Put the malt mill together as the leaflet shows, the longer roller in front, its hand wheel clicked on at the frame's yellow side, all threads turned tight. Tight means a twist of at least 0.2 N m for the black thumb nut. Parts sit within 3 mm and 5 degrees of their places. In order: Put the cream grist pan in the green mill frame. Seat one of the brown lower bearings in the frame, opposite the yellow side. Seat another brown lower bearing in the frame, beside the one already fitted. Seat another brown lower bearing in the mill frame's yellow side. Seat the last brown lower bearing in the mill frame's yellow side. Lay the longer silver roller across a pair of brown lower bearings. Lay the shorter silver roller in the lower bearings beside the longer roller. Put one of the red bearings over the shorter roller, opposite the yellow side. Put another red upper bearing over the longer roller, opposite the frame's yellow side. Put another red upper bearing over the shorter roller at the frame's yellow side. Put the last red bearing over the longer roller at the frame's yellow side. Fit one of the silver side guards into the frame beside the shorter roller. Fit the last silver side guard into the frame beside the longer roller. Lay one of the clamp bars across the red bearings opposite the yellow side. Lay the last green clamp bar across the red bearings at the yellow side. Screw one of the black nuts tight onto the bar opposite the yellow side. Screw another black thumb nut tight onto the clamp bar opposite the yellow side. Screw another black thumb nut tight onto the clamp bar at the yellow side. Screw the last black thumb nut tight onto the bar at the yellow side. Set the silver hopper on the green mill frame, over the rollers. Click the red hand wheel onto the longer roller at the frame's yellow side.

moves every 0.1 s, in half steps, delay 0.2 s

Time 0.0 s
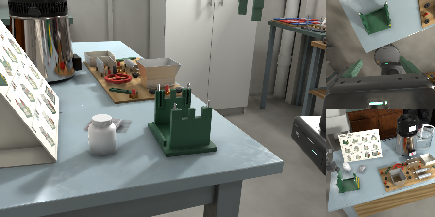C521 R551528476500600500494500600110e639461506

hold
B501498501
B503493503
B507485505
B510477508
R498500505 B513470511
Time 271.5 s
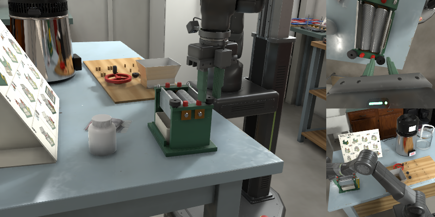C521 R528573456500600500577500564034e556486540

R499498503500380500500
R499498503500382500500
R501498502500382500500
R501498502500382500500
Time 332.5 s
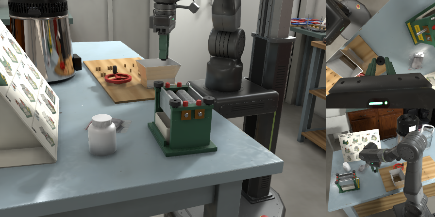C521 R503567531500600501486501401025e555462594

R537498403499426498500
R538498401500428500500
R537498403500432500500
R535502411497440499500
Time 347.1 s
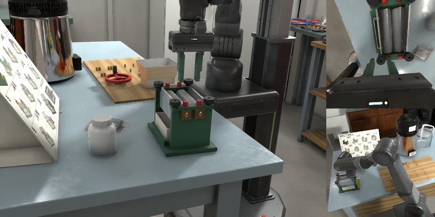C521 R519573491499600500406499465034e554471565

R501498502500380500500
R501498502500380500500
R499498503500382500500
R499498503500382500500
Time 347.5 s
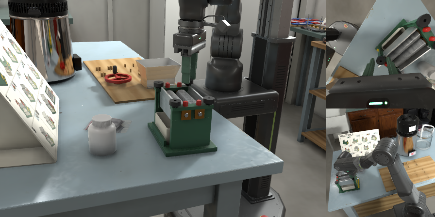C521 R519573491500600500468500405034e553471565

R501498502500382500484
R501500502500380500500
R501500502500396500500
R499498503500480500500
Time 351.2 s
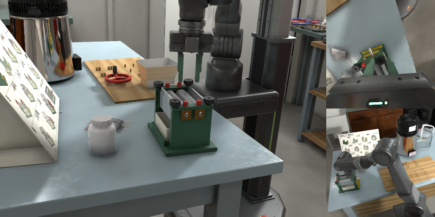C521 R519573491500600500600500501034e553471565

R501498502500384500500
R499498503500382500500
R499500503500380500500
R499500503500380500500
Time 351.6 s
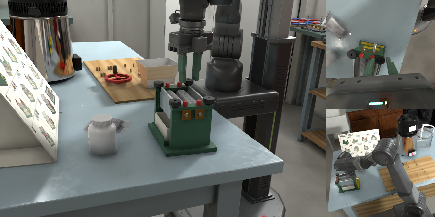C521 R519573491500600500577500564034e554471565

R501498502500382500500
R501498502500382500500
R501498502500382500500
R499498503500382500500
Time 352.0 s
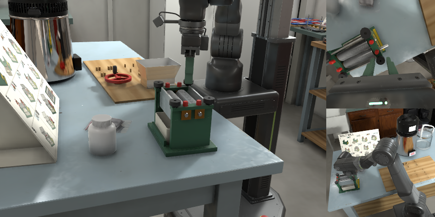C521 R519573491499600500498500600034e554471565

R499498503500380500500
R501500502500380500500
R501500502500382500500
R499498503501382502500
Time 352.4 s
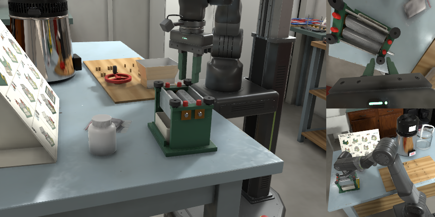C521 R519573491500600499421500561034e554470565

R499498503501382502500
R501498502500382500500
R501498502500380500500
R499498503500380500500
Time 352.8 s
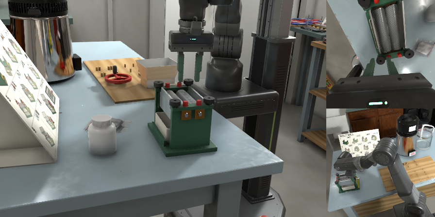C521 R519573491500600500403500477034e554471565

R501498502501382502500
R501500502501382502500
R501500502500382500500
R499498503500382500500
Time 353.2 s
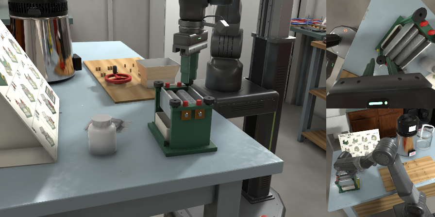C521 R519573491499600500457500410034e554471565

R499498503500380500500
R501498502500380500484
R501498502500382500500
R499498503500398500500
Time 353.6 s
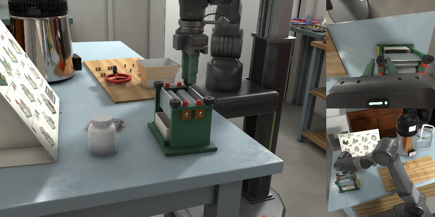C521 R519573491500600500544500410034e554471565

R499498503500480500500
R501500502500570500500
R501500502500612500500
R501500502500618500500
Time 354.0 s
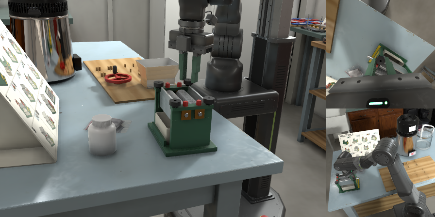C521 R519573491500600500575500434026e553471565

R501500502500618500500
R501500502498620501500
R499500503498620501500
R499500503500618500500
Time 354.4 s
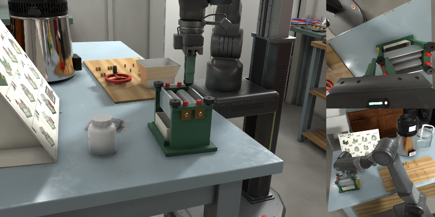C521 R519573491500600500496500400026e553471565

R499498503499618498500
R499500503498620501500
R499500503498620501500
R501500502500618500500
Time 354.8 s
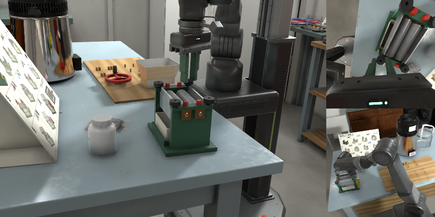C521 R519573491500600500419500441026e553471565

R501498502500618500500
R501498502500620500500
R501498502500620500500
R501498502498618501500
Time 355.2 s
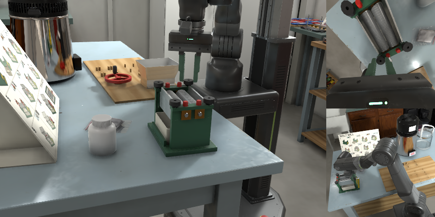C521 R519573491500600500403500526026e553471565

R501500502498618501500
R501500502500620500500
R501498502499620498500
R501498502500618500500
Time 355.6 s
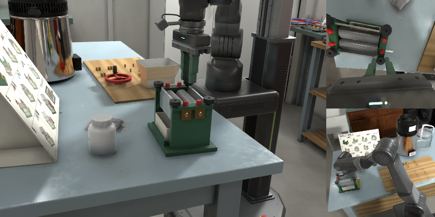C521 R519573491499600500460500591026e554471565

R501498502500618500500
R501498502498620501500
R501498502498620501500
R501498502497618499510
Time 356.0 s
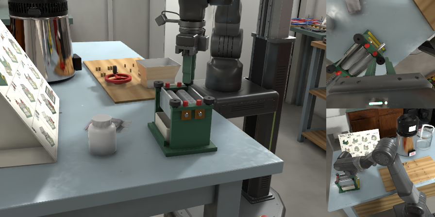C521 R519573491500600500546500589026e553471565

R501498502497618499508
R501498502498612501500
R501500502500570500500
R499500503500524500500
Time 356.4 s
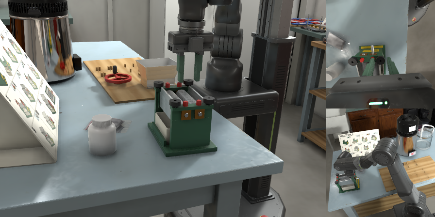C521 R519573491500600500598500520036e553471565

hold
hold
R501498502
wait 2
R499498503500450500500
R499498503500402500500
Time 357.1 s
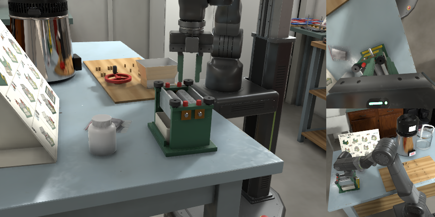C521 R519573491500600500600500500034e553471565

R501498502500384500500
R501500502500382500500
R501500502500380500500
R499498503500380500500
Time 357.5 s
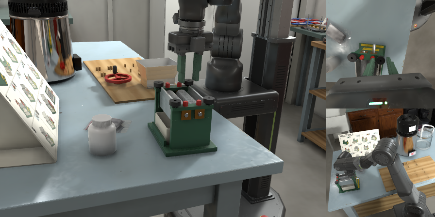C521 R519573491500600500577500564034e553471565

R499498503500382500500
R499498503500382500500
R501498502500380500500
R501498502500380500500
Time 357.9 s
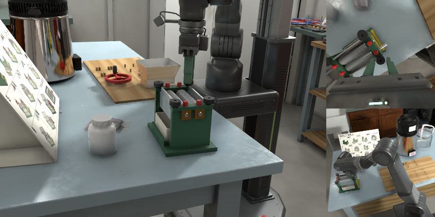C521 R519573491499600500509500600034e553471565

R501500502500382500500
R501500502500382500500
R499498503500382500500
R499498503501382502500
